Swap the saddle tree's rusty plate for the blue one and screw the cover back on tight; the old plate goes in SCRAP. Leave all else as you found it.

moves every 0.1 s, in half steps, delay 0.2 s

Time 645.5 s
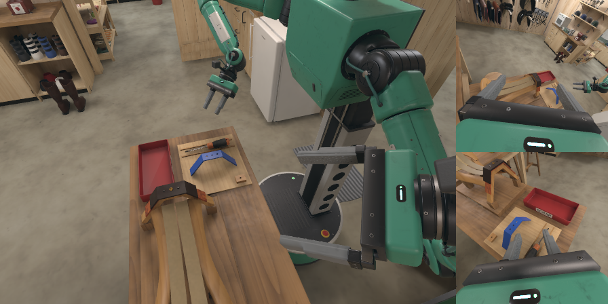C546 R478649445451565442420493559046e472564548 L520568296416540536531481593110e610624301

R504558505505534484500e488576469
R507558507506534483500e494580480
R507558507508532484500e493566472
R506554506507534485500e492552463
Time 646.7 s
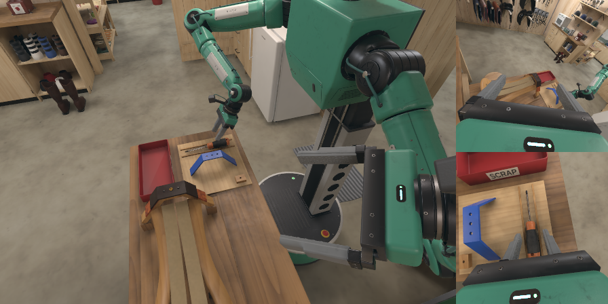C546 R481682447451586486472500596046e466596528 L520568296416540536531481593110e610624300

hold
R502500501
R495514497
R488532493500502500500
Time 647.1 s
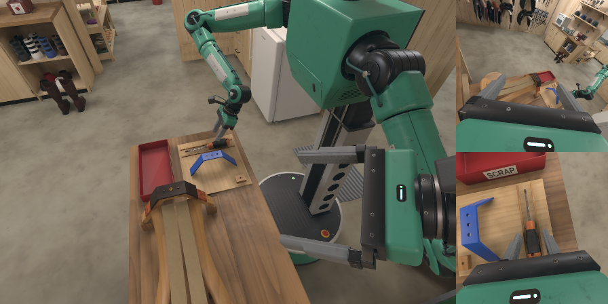C546 R481683447452587487473500596046e466597528 L520568296416540536531481593110e610624301

R484542492
R481544493
R483536494
R486526496
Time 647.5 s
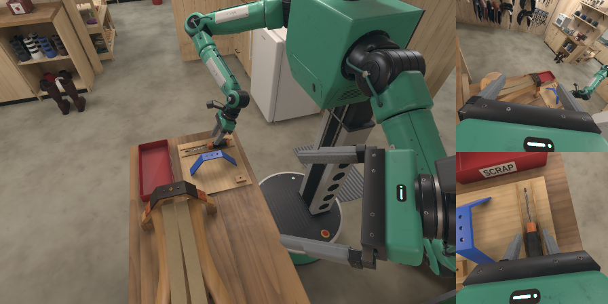C546 R479688445452587488474500597046e467600526 L520568296416540536531481593110e610624301

R493514500
hold
hold
hold
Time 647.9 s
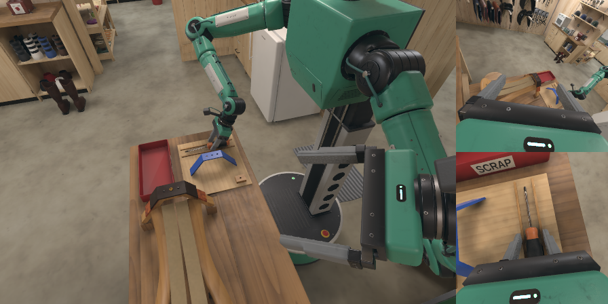C546 R475694444452587488474500597046e467603525 L520568296416540536531481593110e610624301

hold
hold
R502496504
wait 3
R502500501500500500468
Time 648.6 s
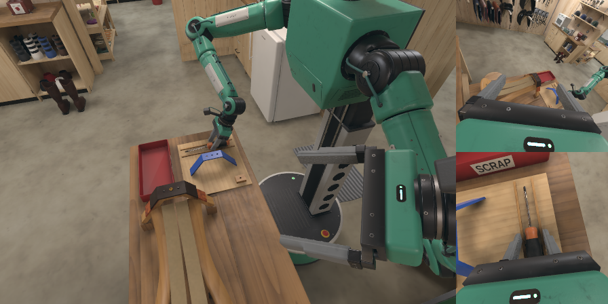C546 R476694444452587487474500597046e467603525 L520568296416540536531481593110e610624301

hold
hold
R501498503
hold
hold
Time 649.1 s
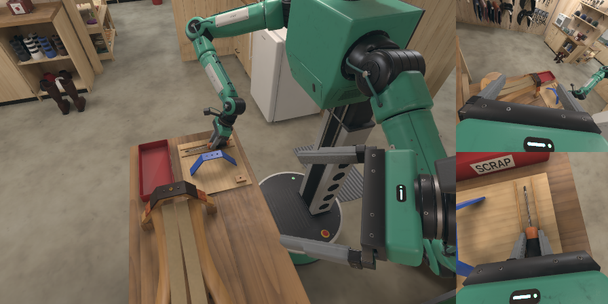C546 R476694444452587488474500597027e467603525 L520568296416540536531481593110e610624301

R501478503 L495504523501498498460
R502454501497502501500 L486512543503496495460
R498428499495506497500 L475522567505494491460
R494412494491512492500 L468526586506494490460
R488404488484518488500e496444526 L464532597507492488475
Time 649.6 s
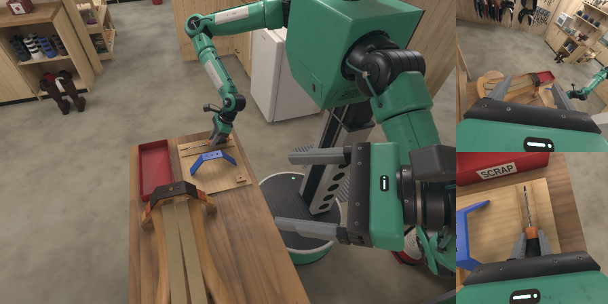C546 R476688444452587487475501597027e467600526 L517570301416542535529478593076e610625301

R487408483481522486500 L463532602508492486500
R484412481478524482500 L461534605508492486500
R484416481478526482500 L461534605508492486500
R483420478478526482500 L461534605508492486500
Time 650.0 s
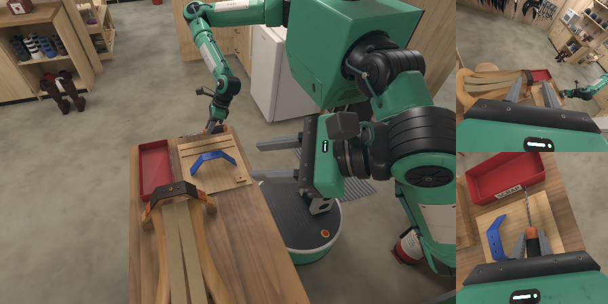C546 R473669441458589483489514598027e466590532 L509577321418547533521471593044e611625301

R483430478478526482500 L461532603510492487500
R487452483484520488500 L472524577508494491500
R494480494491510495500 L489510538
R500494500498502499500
